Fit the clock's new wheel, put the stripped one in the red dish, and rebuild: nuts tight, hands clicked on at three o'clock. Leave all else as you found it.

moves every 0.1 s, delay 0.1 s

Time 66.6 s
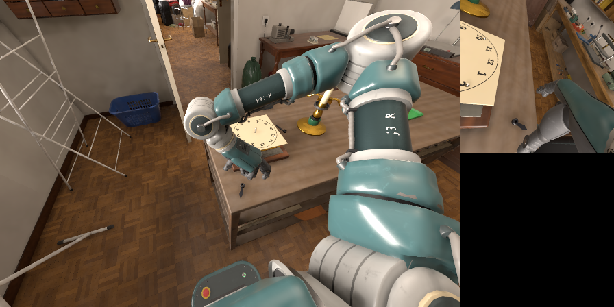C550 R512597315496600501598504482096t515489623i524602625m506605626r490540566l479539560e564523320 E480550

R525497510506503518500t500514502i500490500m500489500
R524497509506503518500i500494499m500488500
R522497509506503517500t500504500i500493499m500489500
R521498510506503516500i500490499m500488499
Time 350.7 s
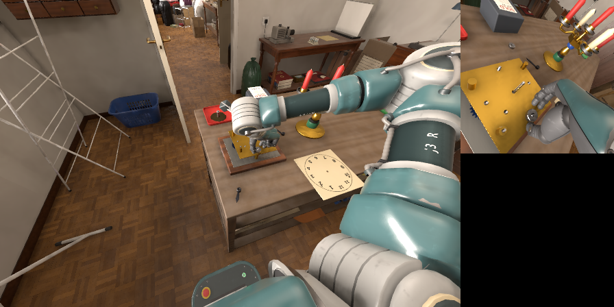C550 R526604344499600500569500573032t515523624i523570625m506571625r490540566l478539560e584530312 E480550

R499501499501446500500
R500502499501447500500
R500501499501447500500t500501500i500499500m500499500
R500501499501450500500t500504500i500495500m500496500
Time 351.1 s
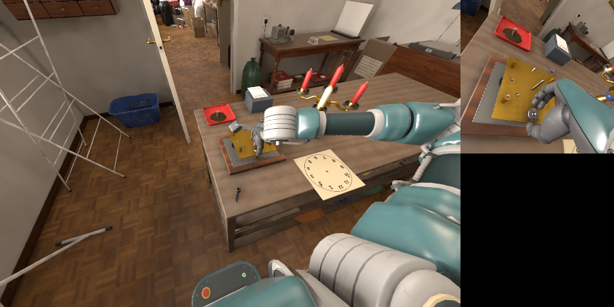C550 R526604344500600500497500600032t515523624i523570625m506571625r490540566l478539560e603541296 E480550

R500501500501454500500
R499501501500463501500t500504500i500495500m500496500
R499500501500480501500t500503500i500495500m500496500
Rt500503500i500495500m500496500
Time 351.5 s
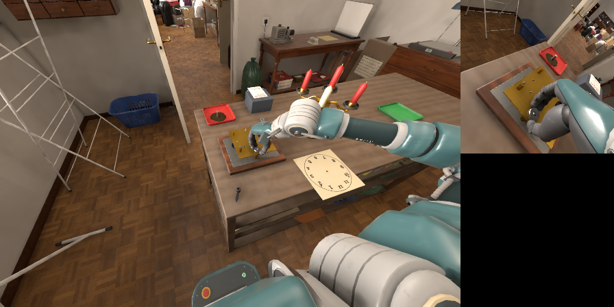C550 R525605344500600501440500580022t515528624i523564625m506566625r490540566l478539560e612550284 E480550

Rt500501500i500495500m500496500
Rt500499500i501500500m500496500
Rt500502500i500498499m499500500
R501500498500500500500t501507499i499496499m500499499r500500499l501500499
R502500498500505500500t501509498i499495499m500498499r500500497l501500497
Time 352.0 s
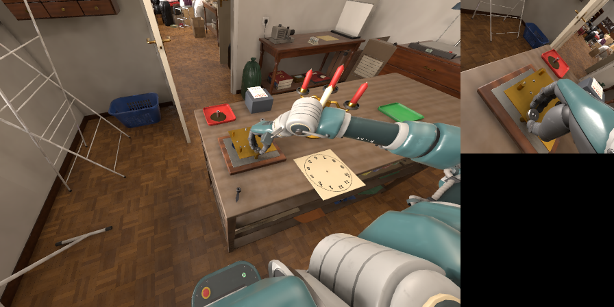C550 R526605344500600501439499580020t515528624i524562625m506563625r490540566l478539560e612550283 E480550

R501499499500517500500t500506498
R500499499500529500500t500506499i499493498m500497499r500500497l501500497
R500499499500537500500t500506499m500496499r500500497l501500497
R500499499500542500500r500500497
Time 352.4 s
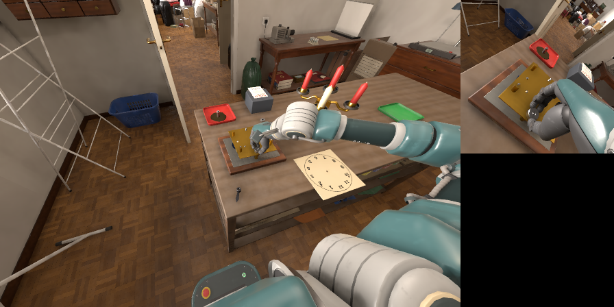C550 R526605344500600501472499596017t515530624i524563626m506563625r490540562l479539556e610548288 E480550

R500499499500547500500t501506498m500497499r500500497l500500498
R500499500499551500500t501507498r500500497l500500498
R500499500499553500500l500501498e458479543
R500499499500553499500t501509498r500501498e455479539
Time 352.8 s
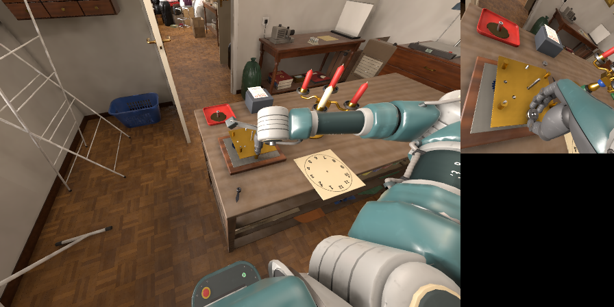C550 R526605344499600500533500594017t515529624i524561626m506562625r490540559l479539553e601542300 E480550

R501499499500554499500t501511497i498494498m500498499l500501499e455483533
R501499499500554500500r500501498l500501499
R501499499500554500500r499501499e466491520
R501499499499554500500t503511497r499501499l500501499e467486515
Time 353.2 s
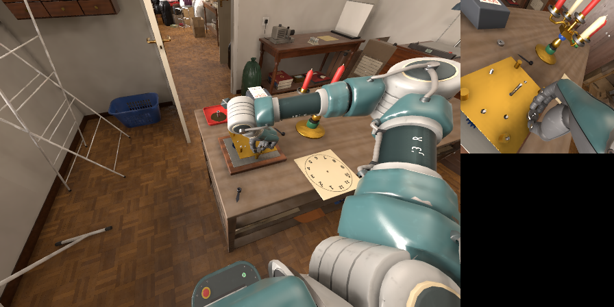C550 R526605344499600501590500544017t514529624i524561625m506561624r490541557l479541552e583536314 E480550

R501499499499554500500
R501500499500554500500e485502508
R501501499500554500500r500502499
R501500499499554501500
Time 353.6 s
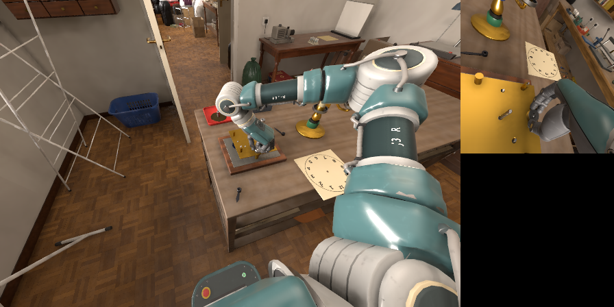C550 R526605344500600501595500469017t514529624i523560625m506561624r490542557l478541551e573533319 E480550

R501500499499554501500e505506499
R501500499500554501500
R501500499500554501500
R501500499500554501500
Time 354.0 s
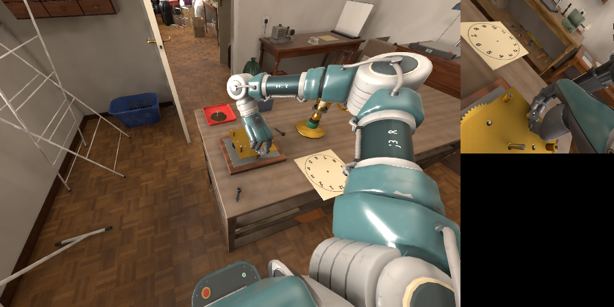C550 R526605344501600501537500407017t513529624i523560625m506562624r490543556l478541551e575536319 E480550

R501500500500554501500
R501500500501554501500
R501500499501555501500
R500499499500555501500t505509498m500495498
